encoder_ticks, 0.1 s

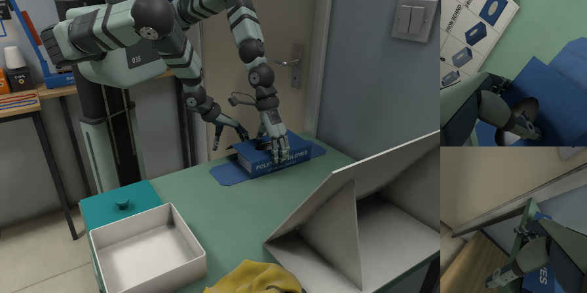R joints 109 -3 45 116 27 37 -40, 401 51 10, 15 -10 -98, 62 79 1, 81, tips 13 -11 103, 17 89 104, 3 90 105, -11 90 102. L joints 116 -4 32 83 21 -10 -25, 552 10 55, -19 13 -97, -85 48 23, 81, tips 13 8 104, 18 -89 104, 3 -89 105, -10 -90 103. Torso joints 714. Base. Camera 895 -732 516, -49 72 -48, 84 55 -4
3287,2017,2562,3368,2357,2471,1598,81,13,-11,103,17,89,104,3,90,105,-11,90,102,3372,1998,2408,2992,2287,1929,1763,81,13,8,104,18,-89,104,3,-89,105,-10,-90,103,714,0,0,2048

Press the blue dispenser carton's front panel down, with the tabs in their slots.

3288,2038,2544,3354,2322,2454,1558,81,13,-10,103,18,89,104,3,90,105,-11,90,102,3372,1999,2408,2992,2286,1931,1763,81,13,7,104,18,-89,104,3,-89,105,-10,-90,103,714,0,0,2048
